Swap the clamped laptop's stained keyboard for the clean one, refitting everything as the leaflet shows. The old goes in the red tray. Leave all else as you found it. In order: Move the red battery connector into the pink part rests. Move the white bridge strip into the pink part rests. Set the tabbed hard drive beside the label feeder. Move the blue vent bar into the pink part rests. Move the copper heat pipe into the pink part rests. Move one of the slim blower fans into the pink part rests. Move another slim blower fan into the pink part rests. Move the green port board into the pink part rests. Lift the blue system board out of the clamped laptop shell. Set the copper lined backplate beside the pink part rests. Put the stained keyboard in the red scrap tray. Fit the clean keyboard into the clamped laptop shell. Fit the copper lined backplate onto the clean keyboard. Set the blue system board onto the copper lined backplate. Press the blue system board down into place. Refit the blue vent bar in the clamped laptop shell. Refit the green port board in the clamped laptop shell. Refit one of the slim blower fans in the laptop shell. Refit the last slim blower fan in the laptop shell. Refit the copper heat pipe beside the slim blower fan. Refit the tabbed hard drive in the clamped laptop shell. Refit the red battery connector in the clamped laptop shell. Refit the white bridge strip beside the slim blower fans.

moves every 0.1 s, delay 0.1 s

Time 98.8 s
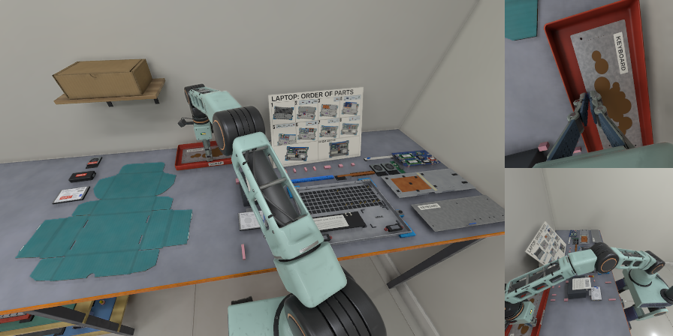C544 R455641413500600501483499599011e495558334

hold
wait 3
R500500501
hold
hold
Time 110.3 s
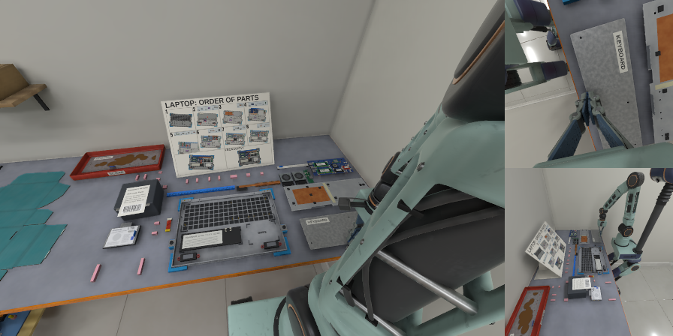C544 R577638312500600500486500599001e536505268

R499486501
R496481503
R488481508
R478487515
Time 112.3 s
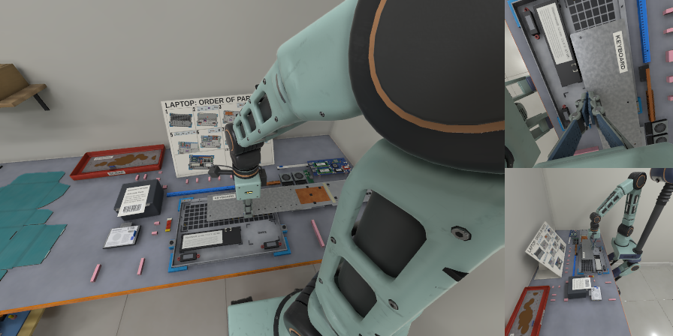C544 R493629332501600500487500599001e524505270

R454505497
R463509497
R477512498
R490513499501500500500
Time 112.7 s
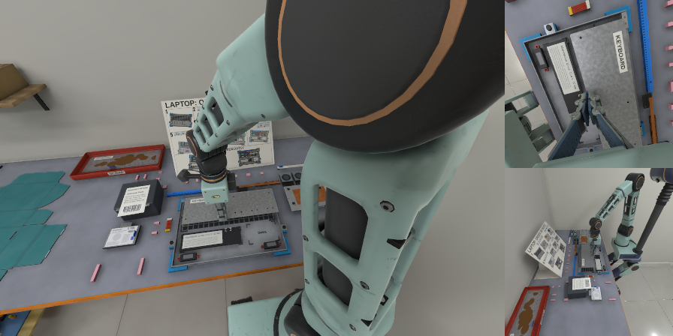C544 R478632331501600500487500599001e518506275

R497509500
R499504501
hold
R501501500
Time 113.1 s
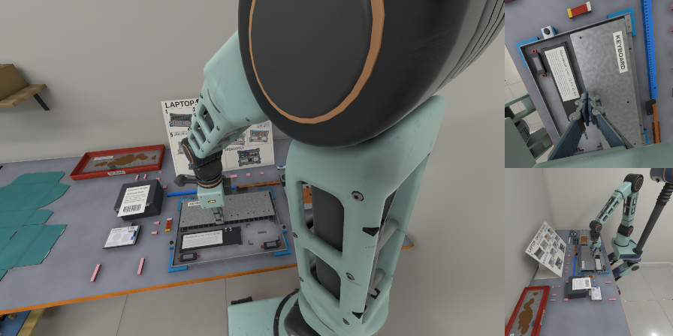C544 R476636331501600501487499599001e514507277

hold
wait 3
R501501500
R501504500501500501500
R501507500
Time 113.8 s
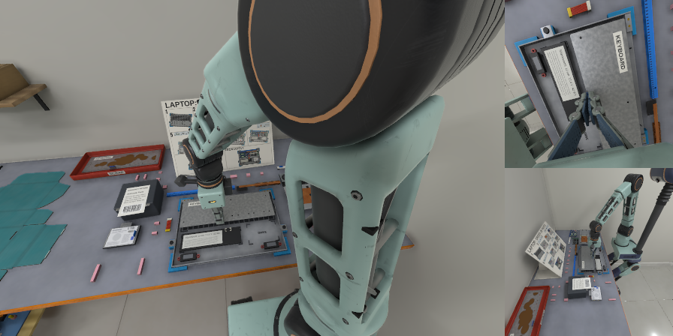C544 R477636331501600501487499599001e514507277

R500507500
R499507500
R500508500
R501507500
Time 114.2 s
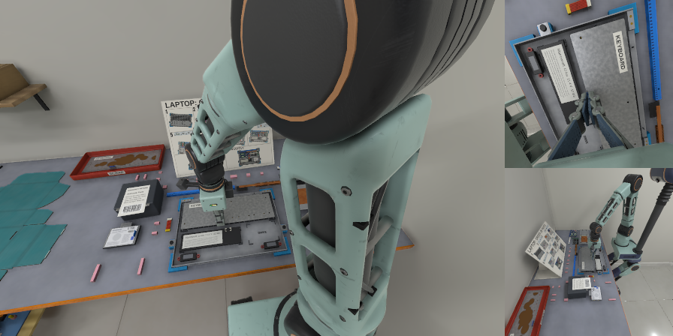C544 R477640331500600501487499599001e513508279

R500505500
hold
hold
hold
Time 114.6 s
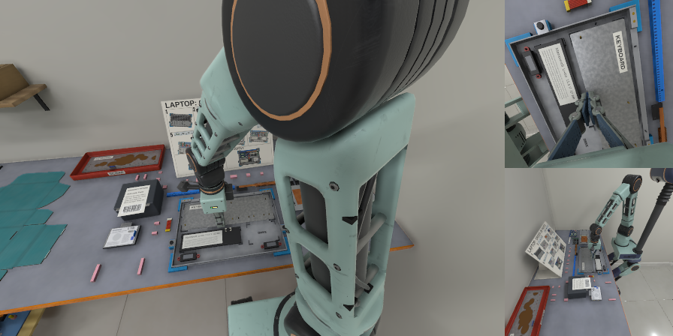C544 R477641331500600502487498599001e512508280

R500501500500500500510
R500501500500500500503
hold
hold
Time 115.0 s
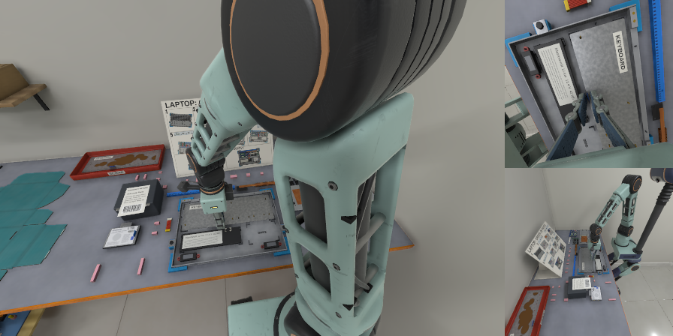C544 R477641331500600502487498599008e512508280

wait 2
R500498500
R500494500500500500503
R501486500
R503479500
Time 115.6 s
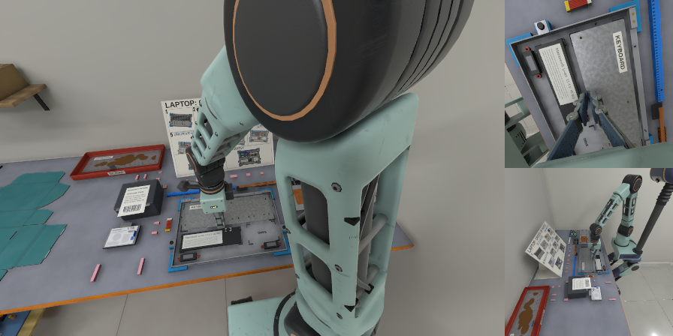C544 R477640331500600502487498599011e512508279

R510478502
R520482504
R533489506
R543495508
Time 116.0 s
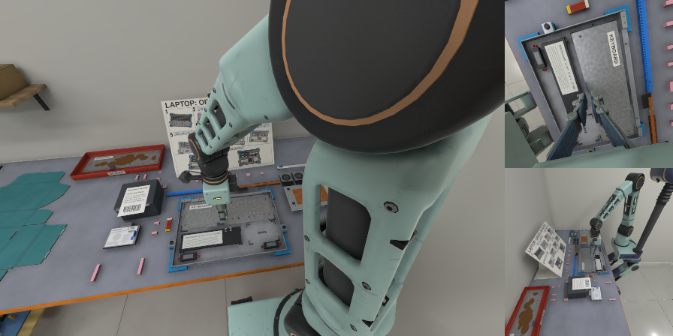C544 R483631332500600502487498599011e521506273

R549499509
R551500509
R552500509499500499500
R552500510
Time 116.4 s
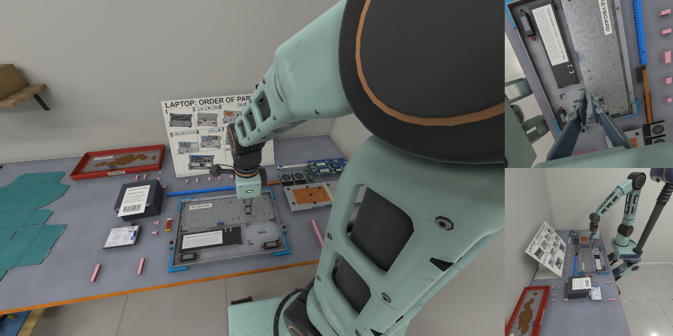C544 R502630335499600501487499599011e526505270

R552500510
R552500509
R551500509
R552500510
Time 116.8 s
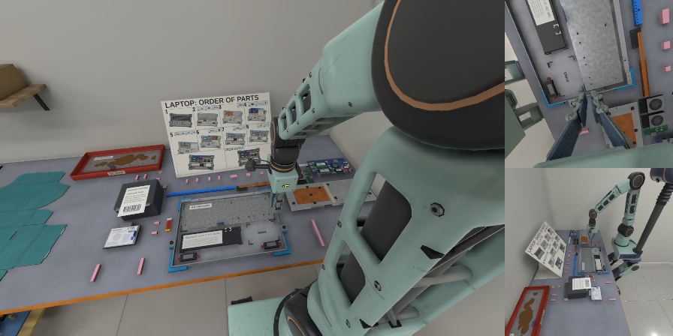C544 R527630339499600501487499599011e530505271

R552500510
R552500510
R552501510e497504520
R552501510
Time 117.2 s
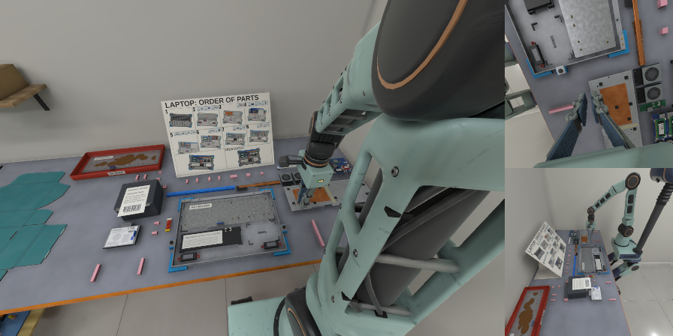C544 R546630342499600500487500599011e530505275

R552500510
R552500509
R551500509
R549501509
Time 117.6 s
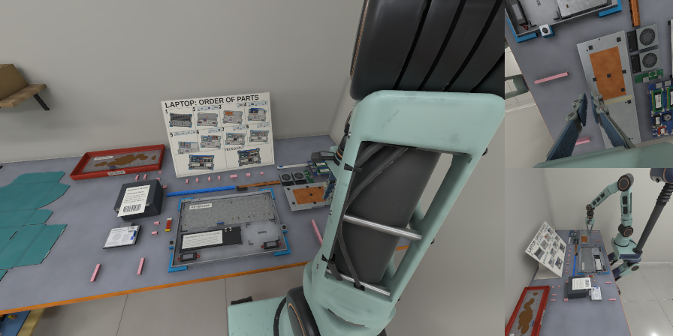C544 R569630346500600500487500599011e531508287

R543505508
R534510506500500499500
R521512504
R509512502
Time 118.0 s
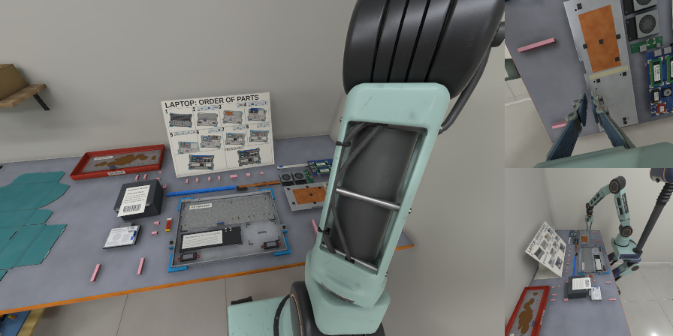C544 R589633349500600500487500599011e537514300

R503509500
R500505500
hold
R500500500
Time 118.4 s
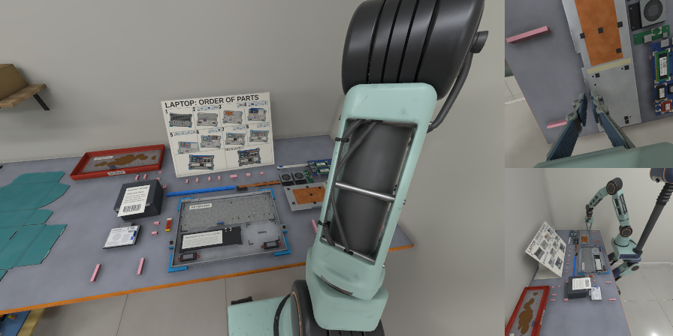C544 R591636349500600500487500599011e538515302

hold
hold
R500501500
R500502500
R500505500
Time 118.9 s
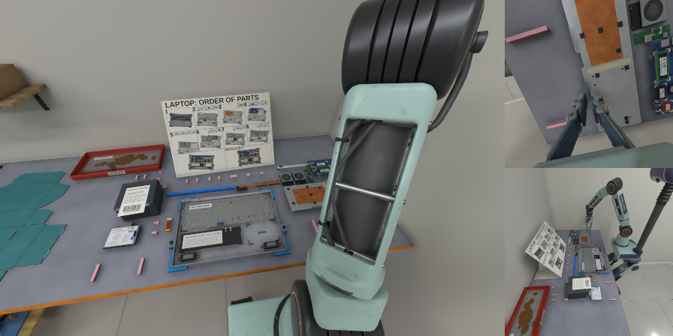C544 R591637349500600500487500599011e538515302

R500507500
R500507500
R500506500
R500504500
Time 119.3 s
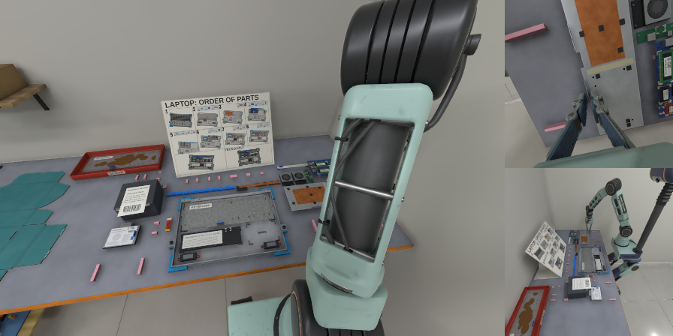C544 R591639349501600500487500599011e538515303

hold
hold
R500501500500500500489
hold
hold
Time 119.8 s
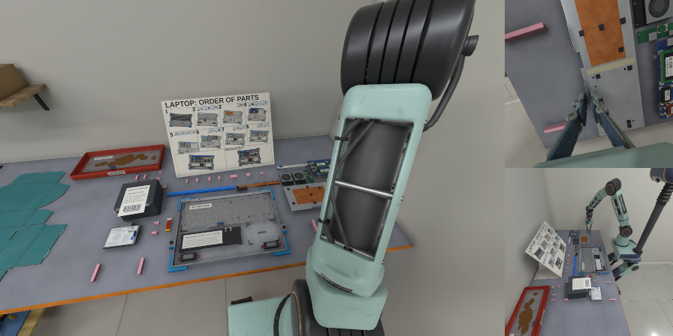C544 R591640349500600500487500599003e538516304

hold
hold
hold
R500497500
R500493500
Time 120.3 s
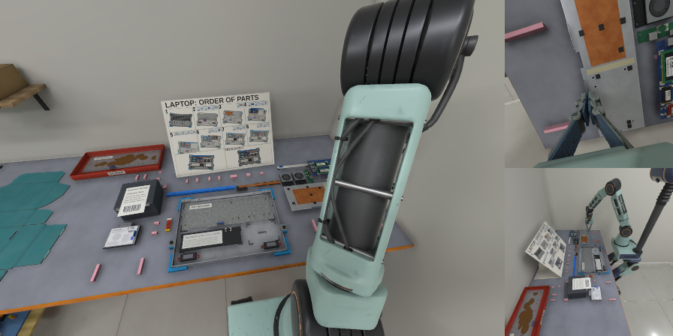C544 R591640349500600500487500599001e538516303

R498486500
R495480500e492494490
R486481498e489491485
R473487495
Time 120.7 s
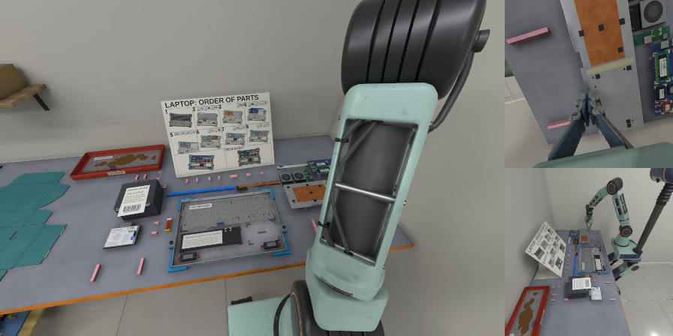C544 R589634349501600500487500599001e535513299

R462493492
R453497491
R448499490
R448500490
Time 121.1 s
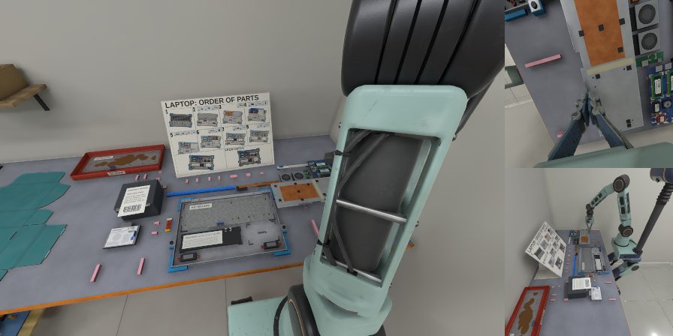C544 R574631346501600500487500599001e531509290

R448500490
R447500490
R447499489
R449499489
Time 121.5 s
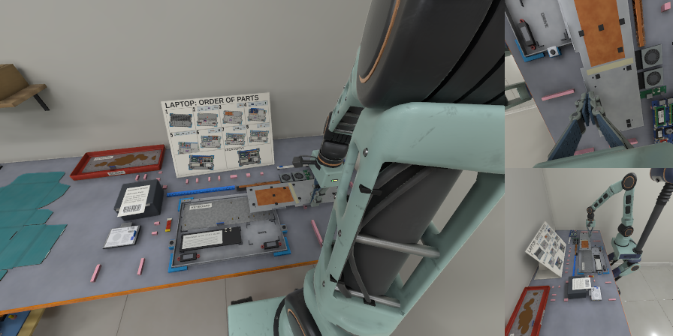C544 R549632342502600500487500599001e529505275

R448499490
R447500490
R447500490
R448500490
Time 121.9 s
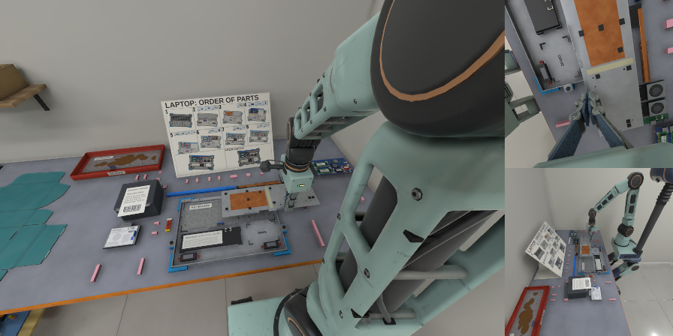C544 R529632338502600500487500599001e529505271

R448500490
R449501490
R456505492
R465510494501500502500
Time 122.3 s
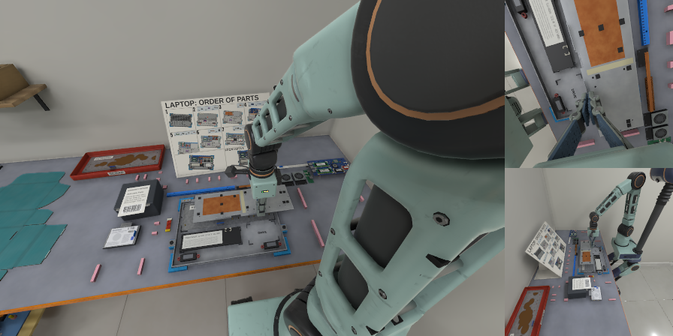C544 R507632334502600500487500599001e526505271

R478512496
R490512498
R498509500
R500504500
